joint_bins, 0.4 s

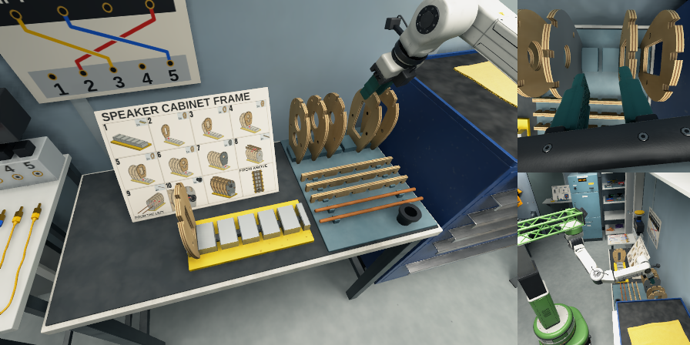R joints 97 72 -74 78 -111 77 -5, 719 -496 247, 37 -16 -91, -33 -94 3, 36. Torso joints 445. Base. Head -44 50. Camera 497 141 626, 46 -45 -77, -69 -72 0

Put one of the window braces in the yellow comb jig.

129 127 132 117 121 121 149 97 128 128 128 128 128 128
